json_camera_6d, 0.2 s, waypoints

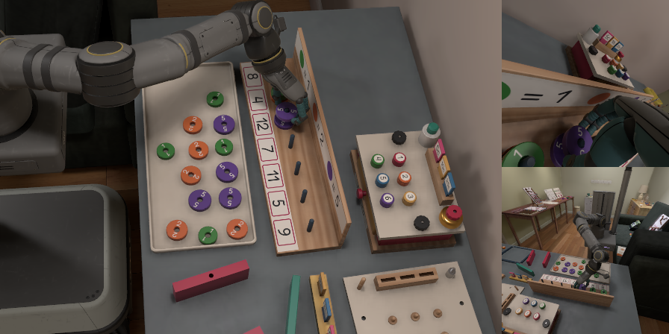R 74 -116 1434, -6 51 86, 72 62 -31, 37, tips 13 14 104, 18 63 105, 4 64 105. Base. Camera 1226, 6 -51 -86
{"arm": {"position": [0.074, -0.116, 1.434], "rotation": [0.688, -0.602, 0.405, 0.723, 0.616, -0.312], "gripper": 0.037, "thumb": [0.013, 0.014, 0.104], "index": [0.018, 0.063, 0.105], "middle": [0.004, 0.064, 0.105]}, "base": [0.000, 0.000, 0.000]}

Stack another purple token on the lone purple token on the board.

{"arm": {"position": [0.073, -0.107, 1.448], "rotation": [0.688, -0.602, 0.405, 0.723, 0.616, -0.312], "gripper": 0.023, "thumb": [0.013, 0.019, 0.104], "index": [0.018, 0.060, 0.105], "middle": [0.004, 0.063, 0.105]}, "base": [0.000, 0.000, 0.000]}
